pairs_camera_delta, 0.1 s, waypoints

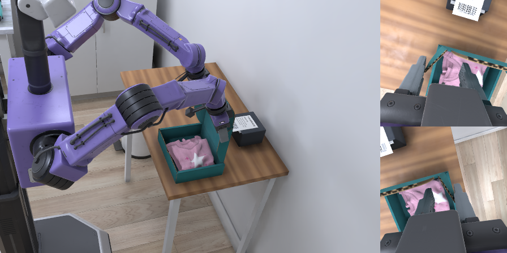R 109 25 1392, 19 66 72, 25 68 -69, 36. L 43 -109 1526, 17 62 76, 41 66 -63, 60. Base. Camera 1151, 13 -73 -67

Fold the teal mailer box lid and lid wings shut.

R: position x=-1 y=+2 z=+1 rotation rx=-0.6 ry=-2.9 rz=+2.0 grip=-1 | L: position x=+0 y=+1 z=+1 rotation rx=-1.4 ry=-1.9 rz=+2.8 grip=-7 | base forward=+0 left=+0 turn_left=+0.0
